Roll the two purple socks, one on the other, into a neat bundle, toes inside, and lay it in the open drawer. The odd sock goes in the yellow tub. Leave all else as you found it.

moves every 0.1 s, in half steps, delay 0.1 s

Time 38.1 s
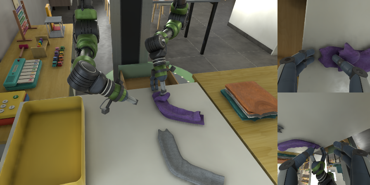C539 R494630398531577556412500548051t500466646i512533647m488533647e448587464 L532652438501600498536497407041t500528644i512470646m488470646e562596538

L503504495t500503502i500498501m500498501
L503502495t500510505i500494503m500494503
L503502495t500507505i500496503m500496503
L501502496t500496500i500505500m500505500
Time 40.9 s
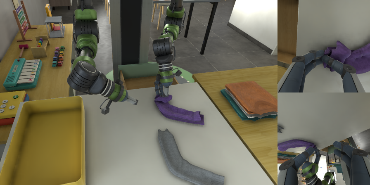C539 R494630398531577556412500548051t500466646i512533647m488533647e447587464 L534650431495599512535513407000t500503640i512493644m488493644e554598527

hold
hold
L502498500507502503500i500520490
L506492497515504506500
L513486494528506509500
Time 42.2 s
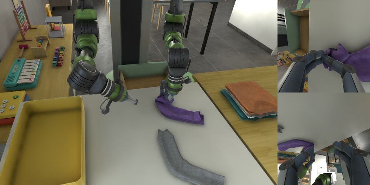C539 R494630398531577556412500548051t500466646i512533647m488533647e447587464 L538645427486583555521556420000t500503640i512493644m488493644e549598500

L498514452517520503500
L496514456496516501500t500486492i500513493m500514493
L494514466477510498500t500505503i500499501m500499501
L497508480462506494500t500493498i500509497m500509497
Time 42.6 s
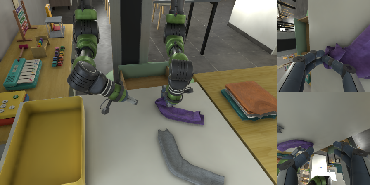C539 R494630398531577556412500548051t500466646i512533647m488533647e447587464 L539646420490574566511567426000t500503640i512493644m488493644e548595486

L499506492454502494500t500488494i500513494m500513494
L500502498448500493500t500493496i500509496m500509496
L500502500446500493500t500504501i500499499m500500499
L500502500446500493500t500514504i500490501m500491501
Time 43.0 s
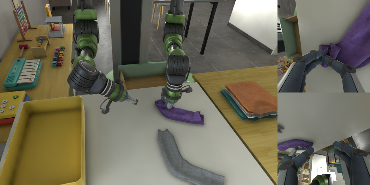C539 R494630398531577556412500548051t500466646i512533647m488533647e447587464 L539648417494587549511549414000t500504641i512493645m488492645e548597494

L500502498446500495500t500513505i500491502m500492502
L501502496448500495500t500517504i500486502m500486502
L501500494448500495500t500507501i500494501m500494501
L501488496456500493500t500508500i500492500m500492500
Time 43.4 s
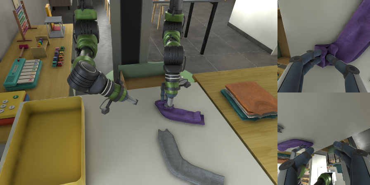C539 R494630398531577556412500548051t500466646i512533647m488533647e447587464 L539648416497597522512523403016t500517646i512484646m488484647e550599509

L500474498465500496500t500502500i500497500m500497500
L497458509477494496500t500508500i500492500m500492500
L492452522485488496500t500503500i500497500m500496500
L485460545487476496500t500510500i500490500m500490500
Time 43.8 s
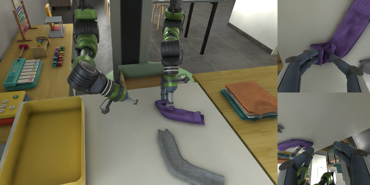C539 R494630398531577556412500548051t500466646i512533647m488533647e447587464 L539645415499600502513502401030t500524646i512477647m488477647e551599519

L480472562487466496500
L479484567487464496500
L484492558487468498500
L488496539
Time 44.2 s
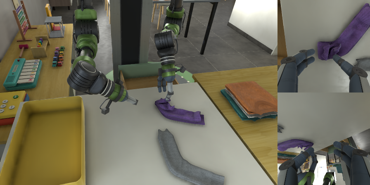C539 R494630398531577556412500548051t500466646i512533647m488533647e447587464 L536639422502600495527495404048t500533646i512468647m488468647e554598527

hold
R500500502
hold
hold
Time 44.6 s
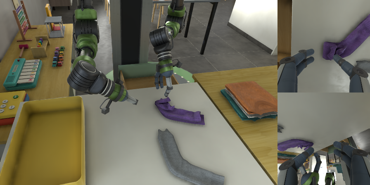C539 R494630398531577556412500548051t500466646i512533647m488533647e448587464 L535639426503600492535491407050t500534646i512467647m488467647e556598531

hold
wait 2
L499504504
hold
hold
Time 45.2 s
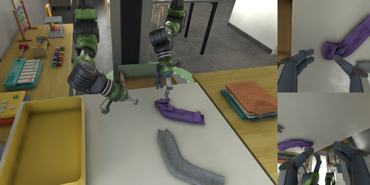C539 R494630398531577556412500548051t500466646i512533647m488533647e448587464 L535639426503600492535491407050t500534646i512467647m488467647e556598531

hold
hold
L498516498498498498500t500497499i500502499m500502499
L499532492t500492498i500506499m500506499
L498554486498498498500t500496499i500502499m500503499
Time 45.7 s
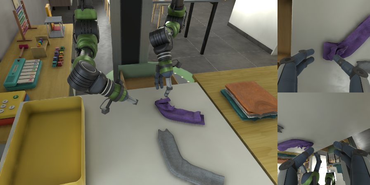C539 R494630398531577556412500548051t500466646i512533647m488533647e448587464 L535640426503600491536491407048t500533645i512468646m488468646e556598531

L497566482498498498500t500491498i500507499m500507499
L498566486500498500500t500500501i500500501m500500501
L498554490t500492498i500506499m500506499
L501536494t500500501i500501501m500501501
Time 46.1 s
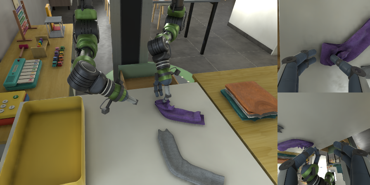C539 R494630398531577556412500548051t500466646i512533647m488533647e448587464 L535649423504600491537490407037t500526644i512472646m488473646e556598529

L501520496498500498500t500496500i500504500m500504500
L501508496496500499500t500487496i500511497m500511497
L501506496495500497500t500498501i500504500m500504500
L502506498496500499500t500499502i500503501m500503501
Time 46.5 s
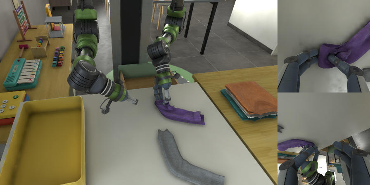C539 R494630398531577556412500548051t500466646i512533647m488533647e448587464 L535652422504599490537489408021t500518643i512479645m488480645e555598529

L503504495496500499500t500501503i500500502m500501502
L503504495496500499500t500499502i500503501m500503501
L503504495496500499500t500498501i500504500m500505500
L503504495t500498501i500505500m500505500
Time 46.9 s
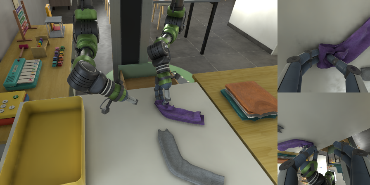C539 R494630398531577556412500548051t500466646i512533647m488533647e448587464 L536652421505599487537486408018t500516645i512481647m488482647e555598529

L504504497498500498500t500497501i500505500m500505500
L502504498t500497501i500505500m500505500
L502502500502500500500t500497501i500505500m500506500
L500502500504500501500t500496501i500505500m500506500
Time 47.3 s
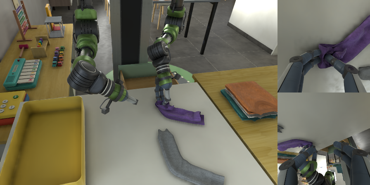C539 R494630398531577556412500548051t500466646i512533647m488533647e448587464 L536652420506599486537485408009t500512645i512486647m488486647e555598529

L502502500509500503500t500496500i500505500m500507499
L502498500515498507500t500495500i500506500m500507499
L504492497524494512500t500500499i500507500m500508499
L507486495535492514500i500508499m500508499
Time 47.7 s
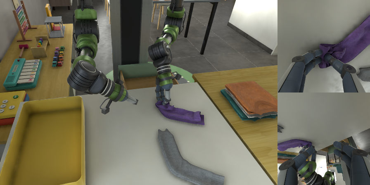C539 R494630398531577556412500548051t500466646i512533647m488533647e448587464 L536651419504600491537490408004t500510646i512488648m488489648e554598527

L508482490542490519500i500509498m500509498
L508478488546488520500i500509498m500509498
L508476488546486522500t500490496i500509496m500509496
L510476488547484524500t500477489i500517491m500518490
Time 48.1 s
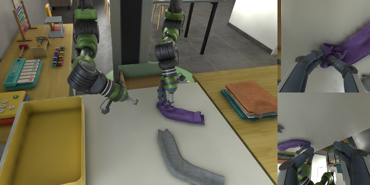C539 R494630398531577556412500548051t500466646i512533647m488533647e448587464 L537649418494599512542514411002t500514646i512494648m488494648e551599517

L514478487545480525500t500467480i500525485m500526484
L516482485543478527500t500466479i500526484m500528483
L516484485541476527500t500468479m500527483
L517486483541476527500
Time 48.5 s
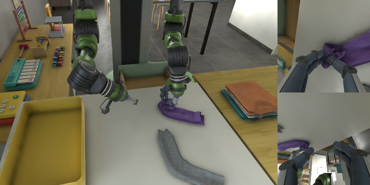C539 R494630398531577556412500548051t500466646i512533647m488533647e448587464 L539645416478591534547540422000t500510645i512495647m488495647e549598502

L517490483539474526500
L523500480535470524500
L526510477528468522500
L530518475516468511500
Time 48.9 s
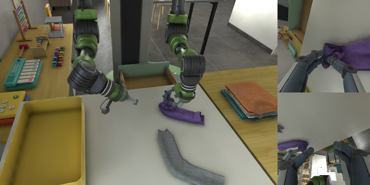C539 R494630398531577556412500548051t500466646i512533647m488533647e448587464 L541644413460579547550562439000t500510644i512495647m488495647e551596489

L530522473502470500500t500470481m500527484
L523520480487478486500t500477487i500518489m500519489
L516514485475486474500t500498500i500505498m500506498
L507506495470494465500t500486493i500515493m500516493
